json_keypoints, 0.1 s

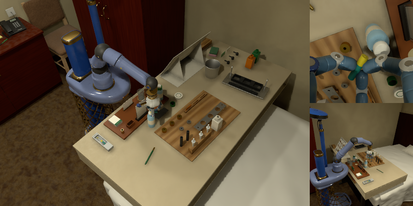R 562 -49 1036, 0 1 -100, -55 83 1, 9, tips 0 -16 132, 9 6 131, -9 6 131. Base. Camera 1282 -870 2332, -44 51 -74, 79 61 -5
{"arm": {"points": [561.4, -50.0, 1156.2, 569.5, -61.3, 1036.2, 553.5, -37.1, 1036.3], "thumb": [0.0, -16.1, 132.2], "index": [8.6, 5.6, 131.0], "middle": [-9.4, 6.2, 130.7]}, "base": [0.0, 0.0, 0.000]}

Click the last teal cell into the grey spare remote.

{"arm": {"points": [561.1, -49.6, 1156.3, 566.8, -57.4, 1036.3, 555.7, -40.7, 1036.3], "thumb": [0.0, -13.3, 130.3], "index": [7.8, 4.1, 129.3], "middle": [-8.1, 4.5, 129.5]}, "base": [-8.0, -19.3, -0.041]}
